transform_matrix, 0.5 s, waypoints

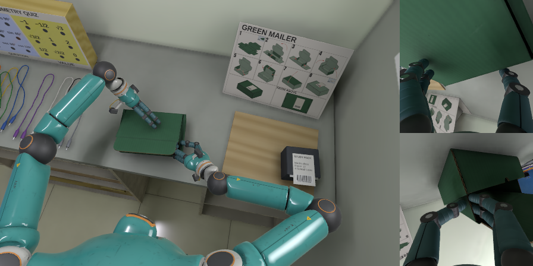R 468 -116 929, 73 55 -42, -46 84 29, 4, tips 0 -8 141, 12 12 145, -12 13 145. L 582 19 929, -16 -44 -88, 69 59 -42, 126, tips 0 72 146, 12 -75 145, -12 -70 147. Base. Camera 84 -167 1855, 42 -2 -91, 1 -100 3
right matrix: -0.510 -0.462 0.725 0.468 0.018 0.838 0.546 -0.116 -0.860 0.291 -0.419 0.929; gripper: 0.004; thumb: 0.000 -0.008 0.141; index: 0.012 0.012 0.145; middle: -0.012 0.013 0.145
left matrix: -0.706 0.690 -0.159 0.582 0.676 0.589 -0.442 0.019 -0.212 -0.420 -0.883 0.929; gripper: 0.126; thumb: 0.000 0.072 0.146; index: 0.012 -0.075 0.145; middle: -0.012 -0.070 0.147
base: 0.000 0.000 0.000

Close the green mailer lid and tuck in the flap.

right matrix: -0.718 -0.348 0.603 0.432 0.023 0.854 0.520 -0.163 -0.696 0.387 -0.605 0.944; gripper: 0.024; thumb: 0.000 -0.020 0.145; index: 0.012 0.020 0.146; middle: -0.012 0.021 0.146
left matrix: -0.671 0.728 -0.141 0.579 0.730 0.614 -0.300 0.020 -0.132 -0.304 -0.943 0.920; gripper: 0.124; index: 0.012 -0.067 0.148; middle: -0.012 -0.071 0.147
